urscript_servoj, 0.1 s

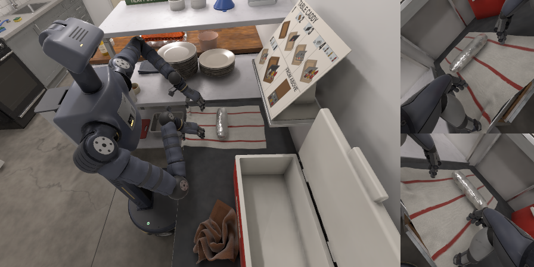R joints 39 11 -80 122 5 -106 74, 361 55 39, 1 0 -100, 99 16 1, 85, tips 15 -3 124, 21 97 125, 4 97 125, -13 98 122, -27 96 107. L joints 51 84 -83 132 39 -38 43, 393 276 39, 0 0 -100, -90 43 -1, 85, tips 15 3 124, 21 -97 126, 4 -97 126, -13 -98 121, -27 -97 106. Torso joints 761. Base. Camera 407 -580 848, 0 62 -78, 99 -11 -9
servoj([0.6833, 0.1926, -1.3879, 2.1323, 0.0936, -1.8507, 1.2946]) # right
rq_move(28) # right
set_thumb([0.015, -0.003, 0.124]) # right
set_index([0.021, 0.097, 0.125]) # right
set_middle([0.004, 0.097, 0.125]) # right
set_ring([-0.013, 0.098, 0.122]) # right
set_little([-0.027, 0.096, 0.107]) # right
servoj([0.8962, 1.4684, -1.4525, 2.3018, 0.6789, -0.6684, 0.7476]) # left
rq_move(29) # left
set_thumb([0.015, 0.003, 0.124]) # left
set_index([0.021, -0.097, 0.126]) # left
set_middle([0.004, -0.097, 0.126]) # left
set_ring([-0.013, -0.098, 0.121]) # left
set_little([-0.027, -0.097, 0.106]) # left
set_torso([0.761])
set_base([0.000, 0.000, 0.0000])

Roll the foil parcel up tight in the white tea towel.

servoj([0.6714, 0.2074, -1.4097, 2.1058, 0.0727, -1.8048, 1.3052]) # right
rq_move(23) # right
set_thumb([0.015, -0.004, 0.124]) # right
set_index([0.021, 0.098, 0.125]) # right
set_ring([-0.013, 0.099, 0.122]) # right
set_little([-0.028, 0.099, 0.105]) # right
servoj([0.8667, 1.4445, -1.4648, 2.2680, 0.6206, -0.6355, 0.7692]) # left
rq_move(22) # left
set_thumb([0.015, 0.004, 0.125]) # left
set_index([0.021, -0.098, 0.126]) # left
set_middle([0.004, -0.099, 0.125]) # left
set_ring([-0.013, -0.099, 0.121]) # left
set_little([-0.028, -0.099, 0.106]) # left
set_base([0.000, 0.000, -0.0001])
